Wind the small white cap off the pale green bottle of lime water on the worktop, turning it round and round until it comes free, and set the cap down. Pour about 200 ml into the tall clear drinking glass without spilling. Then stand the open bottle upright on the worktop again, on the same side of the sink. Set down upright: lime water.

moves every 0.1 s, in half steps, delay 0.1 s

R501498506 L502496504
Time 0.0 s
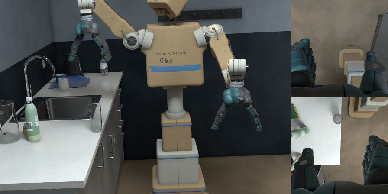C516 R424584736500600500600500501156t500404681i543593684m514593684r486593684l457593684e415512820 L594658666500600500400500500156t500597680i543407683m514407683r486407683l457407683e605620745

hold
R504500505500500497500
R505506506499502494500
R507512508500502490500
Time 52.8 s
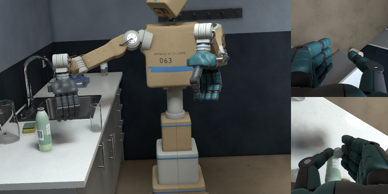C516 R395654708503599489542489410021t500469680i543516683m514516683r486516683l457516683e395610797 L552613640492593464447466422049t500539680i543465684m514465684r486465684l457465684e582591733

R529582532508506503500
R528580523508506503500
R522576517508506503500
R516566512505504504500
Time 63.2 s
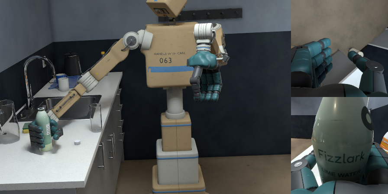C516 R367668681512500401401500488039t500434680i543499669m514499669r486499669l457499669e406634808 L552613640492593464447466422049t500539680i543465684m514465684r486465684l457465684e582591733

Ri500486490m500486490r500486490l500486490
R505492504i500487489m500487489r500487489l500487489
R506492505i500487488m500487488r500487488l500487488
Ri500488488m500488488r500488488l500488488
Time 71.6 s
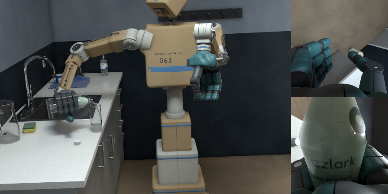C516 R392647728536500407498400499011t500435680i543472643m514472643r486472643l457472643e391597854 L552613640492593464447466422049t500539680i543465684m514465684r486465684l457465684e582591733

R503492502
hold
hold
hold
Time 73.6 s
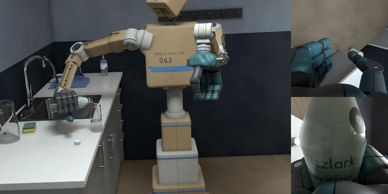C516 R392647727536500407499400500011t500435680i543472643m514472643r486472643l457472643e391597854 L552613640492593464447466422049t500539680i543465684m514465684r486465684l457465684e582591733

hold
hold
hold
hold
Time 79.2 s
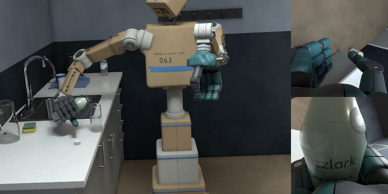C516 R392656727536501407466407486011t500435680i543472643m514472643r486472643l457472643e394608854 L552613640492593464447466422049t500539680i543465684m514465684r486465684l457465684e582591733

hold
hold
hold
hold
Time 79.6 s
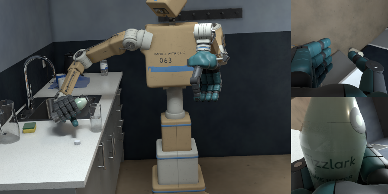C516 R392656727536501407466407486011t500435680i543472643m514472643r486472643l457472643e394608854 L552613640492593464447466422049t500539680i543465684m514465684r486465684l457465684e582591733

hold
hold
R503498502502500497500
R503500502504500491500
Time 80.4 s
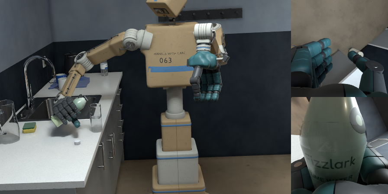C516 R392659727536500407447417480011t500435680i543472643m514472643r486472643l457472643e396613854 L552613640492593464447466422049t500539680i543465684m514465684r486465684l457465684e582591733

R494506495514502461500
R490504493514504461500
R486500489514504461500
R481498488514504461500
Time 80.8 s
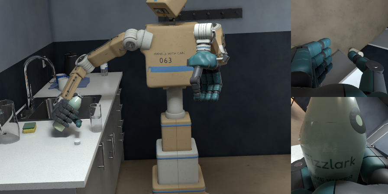C516 R389661725534499406425439474011t500435680i543472643m514472643r486472643l457472643e397617852 L552613640492593464447466422049t500539680i543465684m514465684r486465684l457465684e582591733

R478496483513508462500
R474494475512512461500
R465492466510516463500
R460490460509518464500
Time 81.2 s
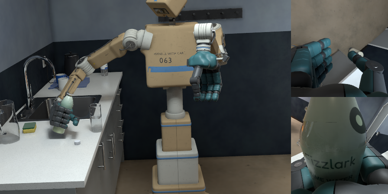C516 R382661719527498404409467476011t500435680i543472643m514472643r486472643l457472643e398620848 L552613640492593464447466422049t500539680i543465684m514465684r486465684l457465684e582591733

R458490456509518464500
R460492457508518466500
R465500464508518473500
R475506474506514479500
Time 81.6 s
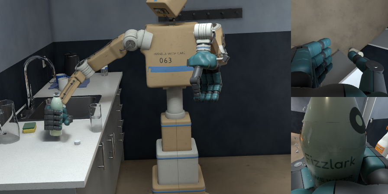C516 R373661709514499401401492486011t500435680i543472643m514472643r486472643l457472643e398623841 L552613640492593464447466422049t500539680i543465684m514465684r486465684l457465684e582591733

R485514486505510486500
R494518495505506494500
R500514500
R503508502
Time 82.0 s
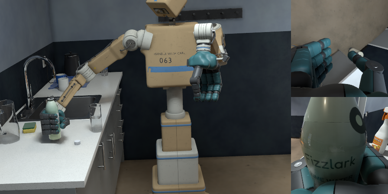C516 R370665706510500400400499490011t500435680i543472643m514472643r486472643l457472643e400627839 L552613640492593464447466422049t500539680i543465684m514465684r486465684l457465684e582591733

hold
hold
R503494502501500498500
hold
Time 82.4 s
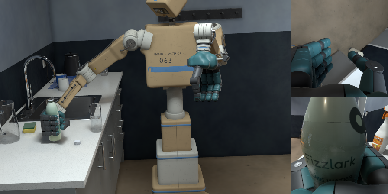C516 R370666706510500400400500490011t500435680i543472643m514472643r486472643l457472643e401628838 L552613640492593464447466422049t500539680i543465684m514465684r486465684l457465684e582591733

hold
hold
R505496504
R505500504
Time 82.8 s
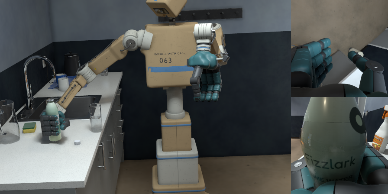C516 R370666706510500400400500490011t500435680i543472643m514472643r486472643l457472643e401628838 L552613640492593464447466422049t500539680i543465684m514465684r486465684l457465684e582591733

R503502502
R503502502
R503502502
R502502504
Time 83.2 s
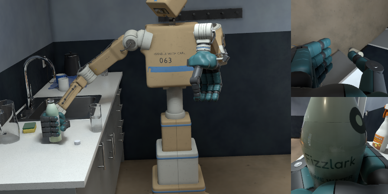C516 R370668706510500400400500490011t500435680i543472643m514472643r486472643l457472643e402629837 L552613640492593464447466422049t500539680i543465684m514465684r486465684l457465684e582591733

R502502504
R505504504
R503494502
hold
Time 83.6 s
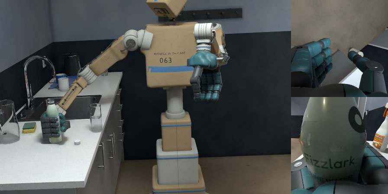C516 R371669706510501400400500490010t500435680i543472643m514472643r486472643l457472643e402629837 L553613640492593464447466422049t500539680i543465684m514465684r486465684l457465684e582591733

hold
hold
hold
hold
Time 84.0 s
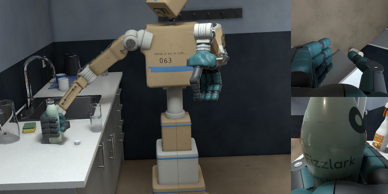C516 R370669706510500400400500490010t500435680i543472643m514472643r486472643l457472643e402629837 L552613640492593464447466422049t500539680i543465684m514465684r486465684l457465684e582591733

R504494505t500487500i500505509m500505509r500505509l500505509
Rt500481499i500511513m500511513r500511513l500511513
Rt500478497i500511513m500511513r500511513l500511513
Rt500477495i500512512m500512512r500512512l500512512
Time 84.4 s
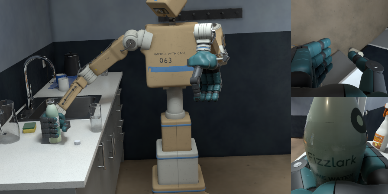C516 R370668706510500400400500490032t500422680i543480654m514480654r486480654l457480654e402629837 L553613640492593464447466422049t500539680i543465684m514465684r486465684l457465684e582591733

R503496502500500500500t500480494i500513511m500513511r500513511l500513511
Rt500489497i500514511m500514511r500514511l500514511
Rt500503501i500515510m500515510r500515510l500515510
Rt500520505i500515509m500515509r500515509l500515509
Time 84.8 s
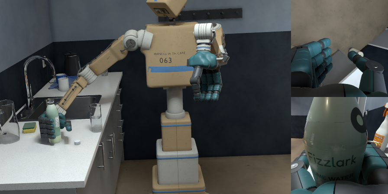C516 R370669706510500400400500490062t500407676i543495667m514495667r486495667l457495667e402630837 L552613640492593464447466422049t500539680i543465684m514465684r486465684l457465684e582591733

Rt500532507i500516509m500516509r500516509l500516509
Rt500533506i500516508m500516508r500516508l500516508
Rt500533503i500517507m500517507r500517507l500517507
Rt500523500i500517506m500517506r500517506l500517506
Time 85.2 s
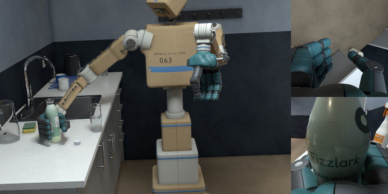C516 R371669706509500400400500491050t500437683i543514677m514514677r486514677l457514677e402630837 L552613640492593464447466422049t500539680i543465684m514465684r486465684l457465684e582591733

Rt500505498i500518505m500518505r500518505l500518505
Rt500481496i500518504m500518504r500518504l500518504
Rt500505498i500521504m500521504r500521504l500521504
R500494503t500504498i500521502m500521502r500521502l500521502
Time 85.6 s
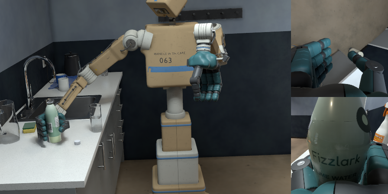C516 R370669706509500400400500491071t500439681i543535682m514535682r486535682l457535682e402630837 L552613640492593464447466422049t500539680i543465684m514465684r486465684l457465684e582591733

R499494504499498502500t500505499i500521501m500521501r500521501l500521501
R501492506t500494499i500519500m500519500r500519500l500519500
R504494505t500484500i500519500m500519500r500519500l500519500
R502494507t500476499i500518500m500518500r500518500l500518500
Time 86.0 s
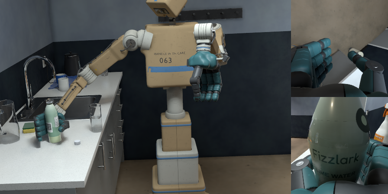C516 R370668707510500401401499490092t500441680i543559683m514559683r486559683l457559683e402629837 L552613640492593464447466422049t500539680i543465684m514465684r486465684l457465684e582591733

R503494510t500477499
R504492515t500481498
R502490524t500487498
R500486540t500500501
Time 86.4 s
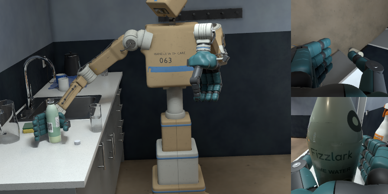C516 R370668709510500401401499490126t500419679i543571683m514571683r486571683l457571683e401628839 L552613640492593464447466422049t500539680i543465684m514465684r486465684l457465684e582591733

R500484557t500506501
R500480570
R497474578t500506501
R496470579
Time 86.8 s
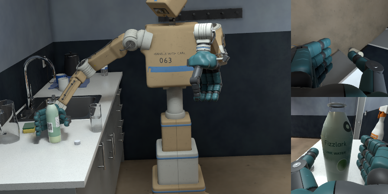C516 R369665723510501401401500490122t500423680i543571683m514571683r486571683l457571683e398619850 L552613640492593464447466422049t500539680i543465684m514465684r486465684l457465684e582591733

R496468579
R496468579497500500500
R496468579
R496468572
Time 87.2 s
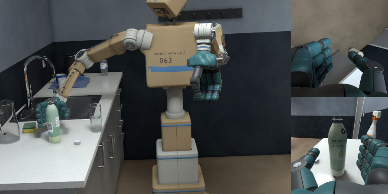C516 R367660740510501400400500490120t500425680i543571683m514571683r486571683l457571683e396605860 L552613640492593464447466422049t500539680i543465684m514465684r486465684l457465684e582591733

R497472560
R499478542
R501484526
R502488514
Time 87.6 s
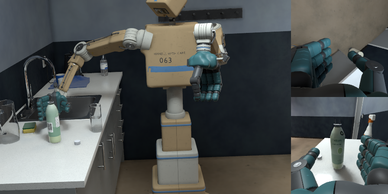C516 R366656749510500400400500490120t500425680i543571683m514571683r486571683l457571683e395597864 L553613640492593464447466422049t500539680i543465684m514465684r486465684l457465684e582591733

hold
hold
R503496502
hold
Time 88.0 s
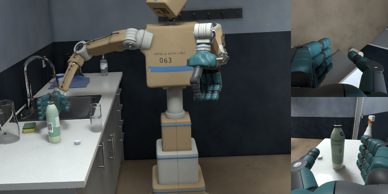C516 R366656750510500401401500490120t500425680i543571683m514571683r486571683l457571683e395597864 L552613640492593464447466422049t500539680i543465684m514465684r486465684l457465684e582591733

hold
hold
hold
hold
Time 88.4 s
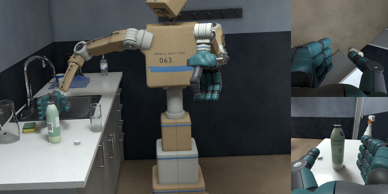C516 R366656750510500401401500490120t500425680i543571683m514571683r486571683l457571683e395597864 L552613640492593464447466422049t500539680i543465684m514465684r486465684l457465684e582591733

hold
hold
hold
hold
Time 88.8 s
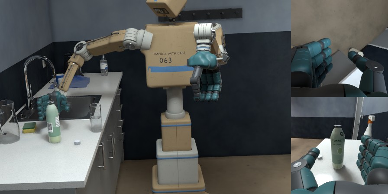C516 R366656750510500401401500490120t500425680i543571683m514571683r486571683l457571683e395597864 L552613640492593464447466422049t500539680i543465684m514465684r486465684l457465684e582591733

hold
hold
hold
hold
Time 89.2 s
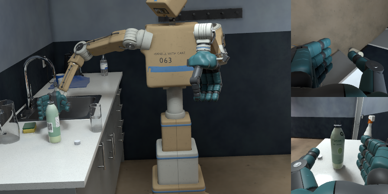C516 R366656750510500401401500490120t500425680i543571683m514571683r486571683l457571683e395597864 L552613640492593464447466422049t500539680i543465684m514465684r486465684l457465684e582591733

done
